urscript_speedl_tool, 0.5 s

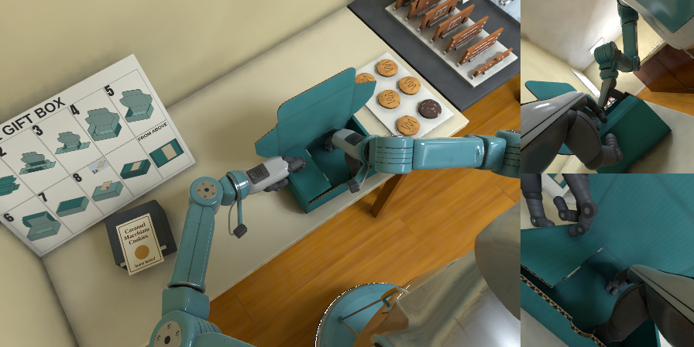R 140 883 427, -1 100 0, -50 -1 86, 70, tips 13 4 124, 21 89 125, 4 89 125. L 22 843 373, 51 81 30, -70 59 -40, 14, tips 17 -27 106, 17 -69 109, 6 -44 74. Base. Camera 900, -6 91 41, 100 6 0

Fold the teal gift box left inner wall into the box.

speedl(in_tool([0.001, 0.000, -0.038, 0.00, 0.00, 0.00]), a=5) # right
rq_move(69) # right
set_thumb([0.000, -0.003, 0.000]) # right
set_index([0.000, 0.003, -0.001]) # right
set_middle([0.000, 0.000, 0.000]) # right
speedl(in_tool([0.000, 0.000, 0.000, 0.00, 0.00, 0.00]), a=5) # left
rq_move(220) # left
set_thumb([0.001, 0.002, 0.001]) # left
set_index([0.000, 0.004, -0.003]) # left
set_middle([0.000, 0.000, 0.000]) # left
set_base([0.000, 0.000, 0.000])
